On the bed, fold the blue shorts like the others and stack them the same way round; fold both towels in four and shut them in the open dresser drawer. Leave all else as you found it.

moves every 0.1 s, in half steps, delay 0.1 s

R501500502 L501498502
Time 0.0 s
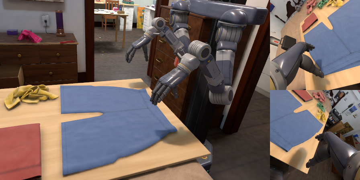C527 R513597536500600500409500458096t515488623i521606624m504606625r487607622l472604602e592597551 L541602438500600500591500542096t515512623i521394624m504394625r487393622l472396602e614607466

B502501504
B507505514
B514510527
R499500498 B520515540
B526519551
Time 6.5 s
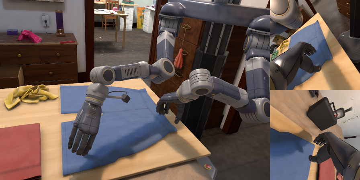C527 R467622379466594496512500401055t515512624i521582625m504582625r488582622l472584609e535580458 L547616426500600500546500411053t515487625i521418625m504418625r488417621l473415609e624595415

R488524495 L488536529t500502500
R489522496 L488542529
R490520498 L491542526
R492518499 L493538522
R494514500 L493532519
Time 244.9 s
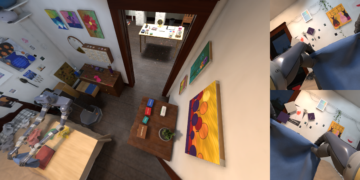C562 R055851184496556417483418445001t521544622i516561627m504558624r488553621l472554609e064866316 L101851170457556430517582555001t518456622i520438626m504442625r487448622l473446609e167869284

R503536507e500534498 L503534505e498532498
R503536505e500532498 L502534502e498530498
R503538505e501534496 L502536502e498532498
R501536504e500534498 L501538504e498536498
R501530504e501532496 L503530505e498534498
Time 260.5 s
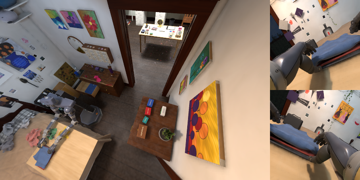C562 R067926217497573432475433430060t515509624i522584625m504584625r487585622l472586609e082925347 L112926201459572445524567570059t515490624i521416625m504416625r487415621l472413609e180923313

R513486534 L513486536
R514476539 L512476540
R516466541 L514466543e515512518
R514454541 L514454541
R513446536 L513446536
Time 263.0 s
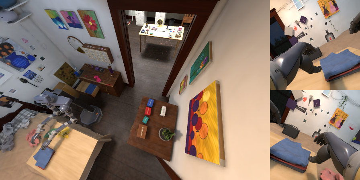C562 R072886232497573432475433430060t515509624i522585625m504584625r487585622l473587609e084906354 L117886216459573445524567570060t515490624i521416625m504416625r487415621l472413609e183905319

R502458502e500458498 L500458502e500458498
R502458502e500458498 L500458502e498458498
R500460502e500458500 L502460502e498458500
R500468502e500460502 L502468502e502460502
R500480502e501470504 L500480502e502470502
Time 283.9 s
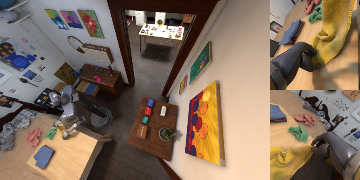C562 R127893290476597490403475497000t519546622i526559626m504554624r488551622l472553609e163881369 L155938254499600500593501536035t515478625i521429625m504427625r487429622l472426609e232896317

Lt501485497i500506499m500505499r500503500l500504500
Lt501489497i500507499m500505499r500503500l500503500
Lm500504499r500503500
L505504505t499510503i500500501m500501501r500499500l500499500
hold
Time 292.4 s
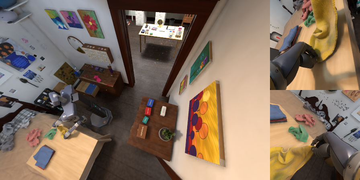C562 R127893290476597490403475497000t519546622i526559626m504554624r488551622l472553609e163881369 L158940255495600492597507521000t517454620i520441623m504440623r487440621l472438610e236895321

hold
Lt499506502i500498501r500501500l500501500
Lt500501501i500500501m500501500
Lt500495499i500503500m500502500
Lt501486494i500507498m500505499
Lt502483492i500509497m500506498r500501500l500501500
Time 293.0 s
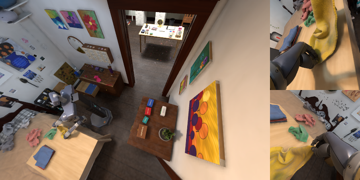C562 R127893290476597490403475497000t519546622i526559626m504554624r488551622l472553609e163881369 L158940255495600492597507521000t516456621i520441624m504440624r487442621l472439610e236895321

L506510503t502483491i500511496m500507498r500502500l500502500
Lt502487493
Lt502489495l500502500
L500498502500500500500t500511505i500497501m500497502r500501500
Lt501501502i499503500m500500501r500501500
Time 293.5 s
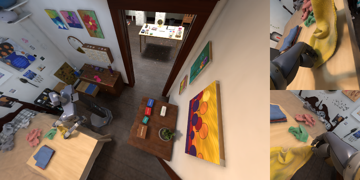C562 R127893290476597490403475497000t519546622i526559626m504554624r488551622l472553609e163881369 L158940255495600492597507521000t515449618i521442624m504445623r487444621l472442610e236895321

Lt502489495i499509497m501504499r500501500l500501500
Lt503483492i499511496m501505498r500501500
Lt503484492i500511496m500505498r500502500l500502500
Lt500514505i501500502m500496502r500497500l500497500
Lt500517505i500497502m500492502r500494500l500494499
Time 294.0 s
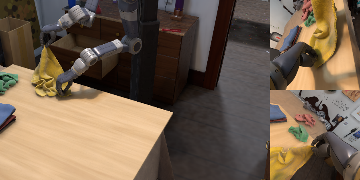C533 R391687631475597493403475506000t519546622i526559626m504554624r488551622l472553609e434675705 L419733593494600493599507512000t515449620i521442624m504446624r487445622l472444610e502689651

L502502502500500496500i500496501m500491502
L504504502498500494500t500510502i500495501m500492502l500496500
L506504502t500512501i500492501m500491501r500496500l500496500
L508504502500500498500t500513501i500492501
L510504503t500516501i500488500m499490500r500495500l500495500
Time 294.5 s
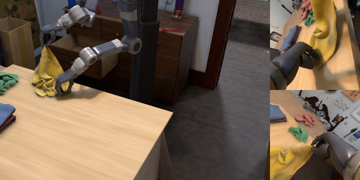C533 R391687631475597493403475506000t519546622i526559626m504554624r488551622l472553609e434675706 L420733593496600492599505512014t515466623i521439625m504436625r487437621l473435609e502689651

L510504503t500514501i500489501m499491501r500496500
L510504503t500517501i500487500m499490500r500494500l500494500
L510504503t500519501i500488500m500491500r500494500l500494500
L510504503t500518501i500488500m500492500r500495500l500494500
L512504503t500518500i500488500m501491500r500494500l500494500
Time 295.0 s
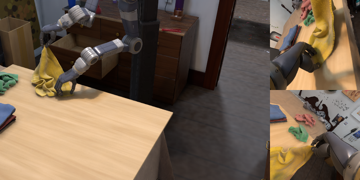C533 R391687631475597493403475506000t519546622i526559626m504554624r488551622l472553609e434675706 L421733593496600492599504512041t515480623i521423625m504424625r487429622l473427609e503689652

L512506503t501516500
L512506503t501516500i500494500m500494501r500495500l500496500
Lt501498501i500503500m500500501r501500500l500501500
L510506503t502481498i500512500m500506500r500501500l500501500
L510506503t503468492i500519497m500510498
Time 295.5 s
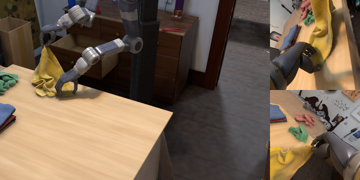C533 R391687631475597493403475506000t519546622i526559626m504554624r488551622l472553609e434675706 L423733593497600492599504512044t515481624i521422625m504420625r488425622l473423609e504689653

L506506502t503467490i500518497m500511498r500501500l500501500
Lt502483495m500509499r500506500l500505500
L504502502t499502502i500503500r500508500l500508500
Lt499509505i500500501m500504501r500508500l500508500
Lt499511505i500499501r500506500l500506500
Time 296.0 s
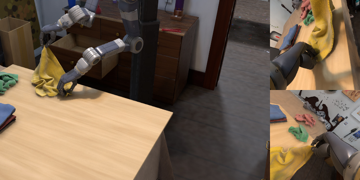C533 R391687631475597493403475506000t519546622i526559626m504554624r488551622l472553609e434675706 L423733593496600492599505512008t517457619i521436623m504432624r488432622l473431609e504689653

Lt499509504
Lt499507502i500498501r500503500l500503500
hold
Lt499505501
Li500498501
L504500502t500506502i500496501m500500501r500498500l500498500
R502496500 L504494502t500508502m500499501r500496500l500496500
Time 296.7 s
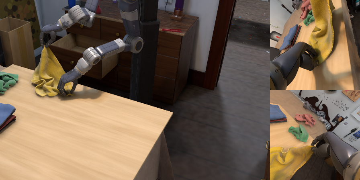C533 R391687631475597493403475506000t519546622i526559626m504554624r488551622l472553609e434675706 L424733593496600492599505512017t515466622i521435624m504432625r488437622l473435609e504689653

R504494498 L502488502t500514502i500490501m500493501r500490500l500488500
R504492498 L502484502t500507501i500498501m500499500r500495500l500495500
R506488498 L502480502t500508500i500495500m500495500r500492500l500493500
R506486498 L502478502t500501500i500500499m500500499r500498500l500499500
R508484496500500502500 L504478500502500508500t500504500i500496500m500496500r500496500l500496500
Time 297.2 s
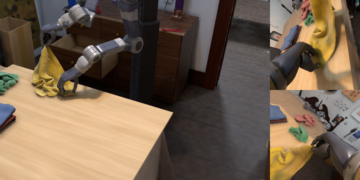C533 R392685630475597493403475506000t519546622i526559626m504554624r488551622l472553609e434674704 L424729593497600492599504513036t515479624i521428626m504427626r488427622l473425609e504689653

R512482495500500504500 L508482502503500518500t500502500i500498500m500499500l500498500
R515478491500500506500 L514484505504498528500t500504500i500496500m500496500r500496500l500496500
R517474491500500508500 L520484505506498534500t500502500i500498500m500498500r500498500l500498500
R519472491500500508500 L526486507508498537500t500504500i500496500m500496500r500497500l500497500
R523472489500500508500 L530488508508498537500t500502500i500498500m500498500
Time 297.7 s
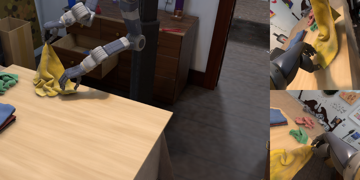C533 R395679627470595493405470506000t519546622i526560626m504554624r488551622l472553609e435671700 L426725594474597496595526514044t515483625i521424625m504424625r488423622l473421609e509686660

R523468487498500508500 L531490510506498534500t500503500i500497500m500497500r500497500l500497500
R521468487500500506500 L531492510506498532500
R521470487500500506500 L531496510506500528500t500503500i500497500m500497500r500497500l500497500
R521472489 L529496510505500526500i500498500m500498500
R519474491500500504500 L526496509503498522500t500502500i500498500r500498500
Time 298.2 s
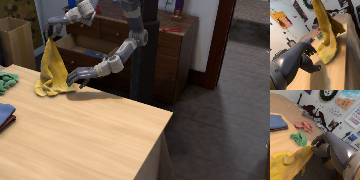C533 R401671623464593492407465506000t519546622i526560626m504554624r488551622l472553609e436668695 L434722596446584501583553518052t515486625i521419625m504419625r488419622l473417609e512684668

R514478493500500504500 L522498509503498518500
R510486497 L514498507
L506498502502500504500
hold
L500500502
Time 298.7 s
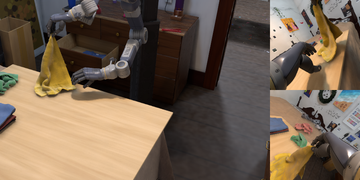C533 R403667621462592492407463506000t519546622i526560626m504554624r488551622l472553609e437666693 L437722597437578502576561520054t515488625i521418625m504419625r487418622l473416609e512683669

hold
hold
R502498504
R500498506
hold
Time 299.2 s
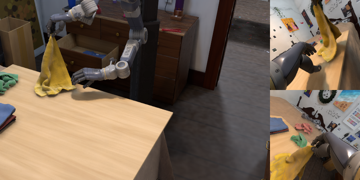C533 R403667621463592492407463506000t519546622i526560626m504554624r488551622l472553609e437666693 L437722597437578502576561520054t515488625i521418625m504419625r487418622l473416609e512683669

hold
hold
hold
hold
hold
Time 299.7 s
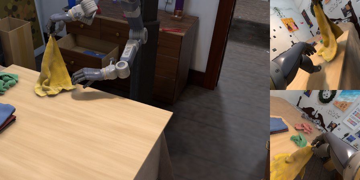C533 R403667621463592492407463506000t519546622i526560626m504554624r488551622l472553609e437666693 L437722597437578502576561520054t515488625i521418625m504419625r487418622l473416609e512683669

hold
hold
hold
hold
hold
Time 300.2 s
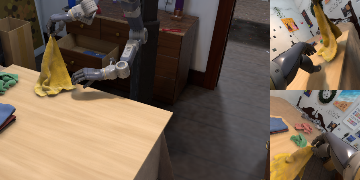C533 R403667621463592492407463506000t519546622i526560626m504554624r488551622l472553609e437666693 L437722597437578502576561520054t515488625i521418625m504419625r487418622l473416609e512683669

hold
hold
L499502516498498502500i500501500
L496504530498494504500
L497502524e523486517
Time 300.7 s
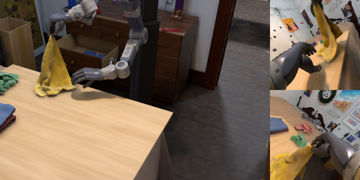C533 R403667621463592492407463506000t519546622i526560626m504554624r488551622l472553609e437666693 L437722598437577502576562520054t515488625i521418625m504419625r487418622l473416609e512683670

Le528492498
R502500502 Le531496488
Le531494486
Le531494486
L499500514498496502500t500497500i500502500m500501500r500501500l500501500e532488496
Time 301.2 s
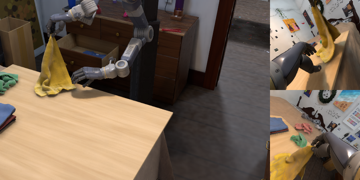C533 R403668621463592492407463506000t519546622i526560626m504554624r488551622l472553609e437666693 L436722601436577500575563521054t515488625i521419625m504419625r487418622l473416609e522680669

L494504532498490504500t501492500i500504500m500502500e535478512
L494506534498490504500t500499500i500501500m500501500e531478512
L499502518i500499500r500501500e526488497
Le523494485
L500500502t500501500i500501500m500501500r500502500l500501500e519496485
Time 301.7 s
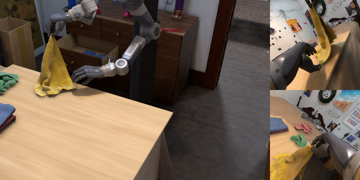C533 R403668622463592492407463506000t519546622i526560626m504554624r488551622l472553609e437666693 L435723606434575495572565525050t515485625i521420625m504420625r488419622l473417609e530676669

L495504518498494504500i500501500e508492508
L492508534496488508500l500501500e496488532
L494504528498490506500e501490522
L497500514e512494497
Le519496481
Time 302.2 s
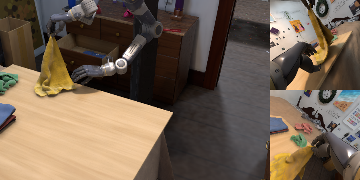C533 R403668622463592492407463506000t519546622i526560626m504554624r488551622l472553609e437666693 L434725610432573490568567528050t515486625i521421625m504421625r488421622l473418609e531673673

L498502506498496502500t500498500i500501500m500501500r500501500l500502500e513496491
L491508518498488506500t500492499i500504500m500502500e495496516
L489508523498486508500t500498500i500501500m500501500r500501500e489496521
Le502496504
L500500506e513498487
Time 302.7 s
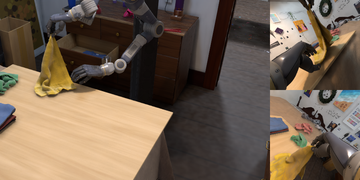C533 R403668621463592492407463506000t519546622i526560626m504554624r488551622l472553609e437666693 L432726613430570484563570532044t515482624i521423625m504422625r488421622l473420609e533672673

L500502502498500500500t500499500i500501500r500502500l500501500e513500485
L492506504498496502500t500494500i500503500m500502500e492504504
L484508505498492504500t500498500m500503500r500503500l500503500e471508520
L478506497t500493499i500504500e467514514
L479506489t500501500i500502500m500502500r500502500l500502500
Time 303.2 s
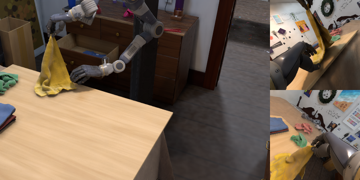C533 R403668621463592492407463506000t519546622i526560626m504554624r488551622l472553609e437666693 L429728613430568481561572533040t515480624i521425625m504424625r488424622l473422609e529674674

L481504487t500501500l500501500
L485502489t500501500r500502500l500502500
L486502493t500501500m500502500
L488500495t501500500m500501500r500503500l500503500
L490498497t500496500i500503500m500501500r500506500l500505500
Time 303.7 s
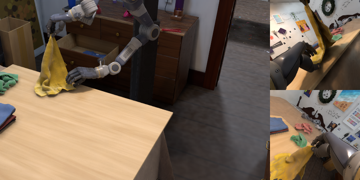C533 R403668621463592492407463506000t519546622i526560626m504554624r488551622l472553609e437666693 L424729610430568481561572533037t515479624i521427625m504426625r488426622l473425609e526677671

L494498498t499500500i500501500r500502500l500502500
Lt499500500m500501500r500498500l500498500
hold
hold
hold
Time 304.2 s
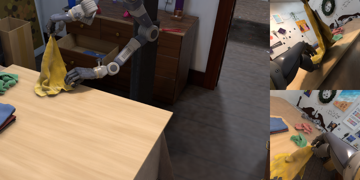C533 R403668621463592492407463506000t519546622i526560626m504554624r488551622l472553609e437666693 L423729609430569481561572533035t515478624i521428625m504428625r488427622l473425609e526678671

hold
L500500502
hold
hold
hold
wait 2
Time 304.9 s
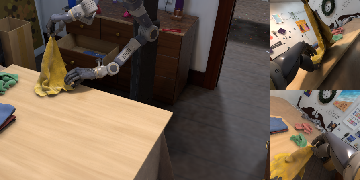C533 R403668621463592492407463506000t519546622i526560626m504554624r488551622l472553609e437666693 L423729609430568481561572533035t515478624i521428625m504428625r488427622l473425609e525678670

hold
hold
hold
hold
R506490500500500504500
R510482497500500508500
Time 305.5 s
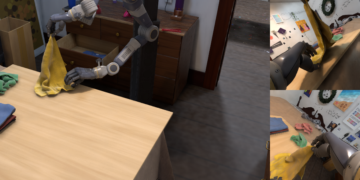C533 R403667621461592492408462506000t519546622i526560626m504554624r488551622l472553609e437666693 L423729609430568481561572533035t515478624i521428625m504428625r488427622l473425609e525678670

R514474493499500510500
R518470493499502510500
R518466493501502512500
R518468493501500512500
R514472493499500510500
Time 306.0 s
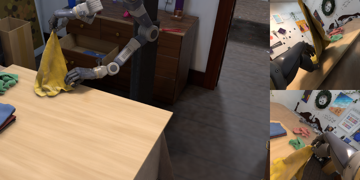C533 R407659618452588493412453506000t519546622i526560626m504554624r488551622l472553609e438662689 L423729609430568481561572533035t515478624i521428625m504428625r488427622l473425609e525678671

R512480497500500506500
R508488500500500504500
hold
hold
hold
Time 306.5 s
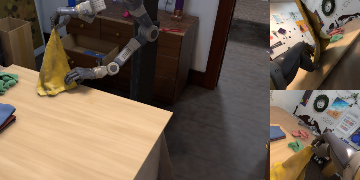C533 R409656618449586493414450506000t519546622i526560626m504554624r488551622l472553609e439661687 L423729609430568481561572533035t515478624i521428625m504428625r488427622l473425609e525678671

hold
hold
hold
hold
hold
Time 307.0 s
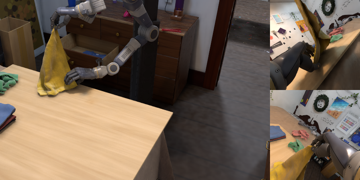C533 R408656618449586493414450506000t519546622i526560626m504554624r488551622l472553609e439661687 L423729609430568481561572533035t515478624i521428625m504428625r488427622l473425609e525678671

hold
hold
hold
Lt500499500i500502500m500502500r500502500l500501500
Lt501496500m500501500r500506500l500506500
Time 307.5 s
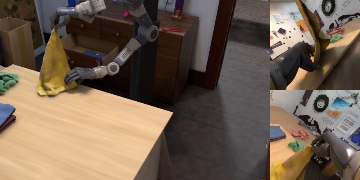C533 R408656618449586493414450506000t519546622i526560626m504554624r488551622l472553609e439661687 L423729609430568481561572533035t515478624i521428625m504428625r488427622l473425609e525678671

Lt500499500i500501500r500503500l500503500
Lt501495499i500503499m500502499r500505500l500506500
Lt500501500i500501500m500501500r500501500l500501500
Lt500498500i500501500r500503500l500503500
L502496502t501487497i500506499m500503500
Lt502473491i499514496m500507498r500502500l500502500
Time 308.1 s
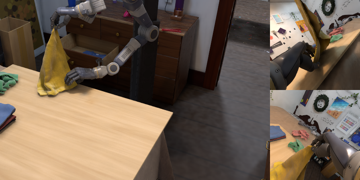C533 R408656618449586493414450506000t519546622i526560626m504554624r488551622l472553609e439661687 L423729609430568481561572533029t515474624i521431625m504430625r488434622l473432609e526678671

Lt500501501i500501501m500503501r500499500l500499500
Lt500499501i500501501m500502500r500503500l500503500
Lt499513505i501495502m500499501r500502500l500502500
L500498502t500500501i500502500m500502500r500506500l500506500
L500496502t499504501i500499500m500500501r500502500l500502500
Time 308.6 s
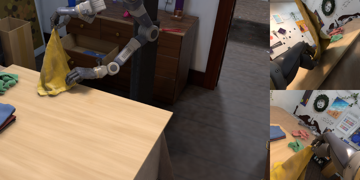C533 R408656618449586493414450506000t519546622i526560626m504554624r488551622l472553609e439661687 L423729609430569481561572533016t515467624i521436625m504435625r488437622l473434609e526678671

Lt500499500i500504500m500505500r500502500l500502500
L502496504t500494498i500503499m500502499r500502500l500502500
Lt500501500i500500501m500502499l500501500
Lt500501500i500501500r500504500l500504500
L500498502t501491497i500506498m500503499
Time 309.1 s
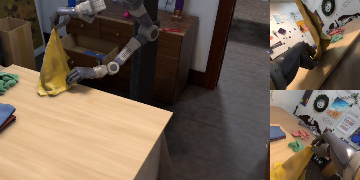C533 R408656618449586493414450506000t519546622i526560626m504554624r488551622l472553609e439661687 L423728609430568481561572533011t515464623i521439625m504438625r488440622l473438609e526677671

Lt503476491i499513495m500507498
Lt499500501i500502501m500503501r500499500l500499500
Lt499505502i500497501m500498501r500500499l500501500
Lt501490497i500506498m500502500r500502500l500502500
L502498502t503475489i499514494m500507497r500503500l500504500
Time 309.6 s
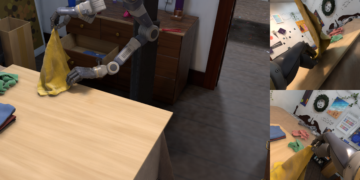C533 R408656618449586493414450506000t519546622i526560626m504554624r488551622l472553609e439661687 L423728609430568481561572533006t515462623i521442625m504441625r488443621l473441609e526677671

Lt503475488i499514495r500503500
Lt504473485i499517493m501507497
L500496502t504472485m501507497
Li500518493r500501500l500501500
L502498502m500507497
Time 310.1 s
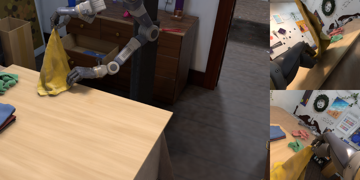C533 R408656618449586493414450506000t519546622i526560626m504554624r488551622l472553609e439661687 L423728609430568481561572533000t515458622i519442625m504444624r488446621l473445609e526677671

Lt504472485i500519492r500501500
Lm500508497r500501500l500501500
Lt503471484i498519492r500501500
Li498520492r500501500
Ll500501500
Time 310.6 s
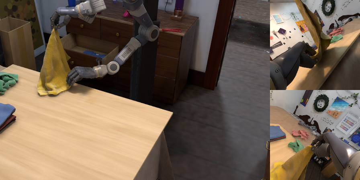C533 R408656618449586493414450506000t519546622i526560626m504554624r488551622l472553609e439661687 L423728609430568481561572533000t515457622i518442625m503446624r488448621l473446609e526677671

Lr500501500
Lt504470484m501507496
Lr500501500l500501500
Li497521491
Lm501508497
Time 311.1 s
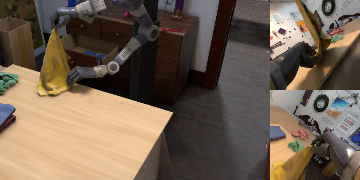C533 R408656618449586493414450506000t519546622i526560626m504554624r488551622l472553609e439661687 L423728609430568481561572533000t517457622i523442626m503446624r488449622l473447609e526677671

Lr500501500
Li491517492m501509496l500501500
Lt503475486i490516493r500501500
hold
hold
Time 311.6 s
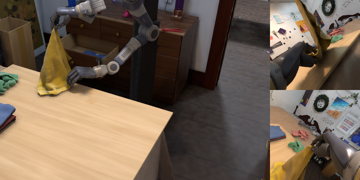C533 R408656618449586493414450506000t519546622i526560626m504554624r488551622l472553609e439661687 L423728609430568481561572533000t513451621i524445625m503445625r488450622l473448609e526677671

Li499521491
Lt508476486
hold
hold
hold
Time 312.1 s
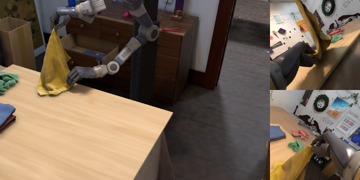C533 R408656618449586493414450506000t519546622i526560626m504554624r488551622l472553609e439661687 L423728609430568481561572533000t511451621i520443626m502445625r488450622l473448609e526677671

hold
hold
hold
hold
hold
